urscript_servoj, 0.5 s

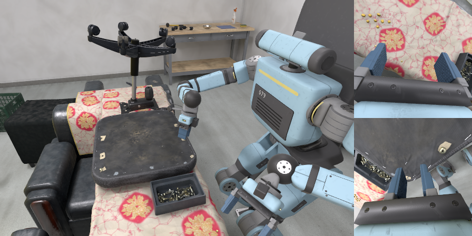R joints 67 21 -68 110 -119 101 117, 532 -25 144, 23 12 -97, -58 -78 -23, 29. L joints 94 86 -93 132 -137 75 75, 514 482 228, 71 30 -64, 39 -92 0, 94. Torso joints 274. Camera 748 767 753, -19 -82 -54, -97 23 0
servoj([1.1777, 0.3666, -1.1837, 1.9219, -2.0712, 1.7543, 2.0359]) # right
rq_move(176) # right
servoj([1.6449, 1.5034, -1.6200, 2.3009, -2.3867, 1.3004, 1.3144]) # left
rq_move(0) # left
set_torso([0.274])

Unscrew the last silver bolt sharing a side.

servoj([1.2490, 0.4679, -1.2953, 1.8875, -1.8094, 1.7722, 2.5967]) # right
rq_move(168) # right
